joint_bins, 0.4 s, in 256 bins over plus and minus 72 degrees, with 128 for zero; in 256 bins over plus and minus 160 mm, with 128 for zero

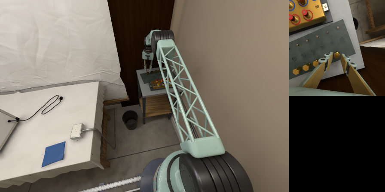R joints 4 75 42 0 63 21, 1104 -70 72, 0 0 -100, 43 90 0, 38. Torso joints 254. Camera 55 194 859, 63 -13 -77, -20 -98 0

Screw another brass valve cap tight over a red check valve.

128 129 128 128 127 123 54 128
